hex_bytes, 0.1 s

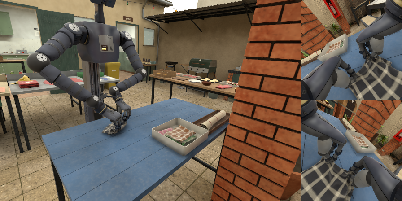R -191 475 862, 12 98 15, 99 -12 -3, 0, tips 18 46 122, 23 58 127, 5 53 125, -12 47 122, -28 49 110. L -167 475 951, 2 98 -18, -84 11 53, 0, tips 16 -36 125, 21 -50 126, 9 -51 127, -13 -47 121, -27 -49 109. Base. Camera 529, 1 32 95, 100 -4 0

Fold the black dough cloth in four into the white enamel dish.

7E18618317E48027FCFFF8008008008008008008008008008008008008008008007DF7A5831818801803FFF800800800800800800800800800800800800800800800800800800
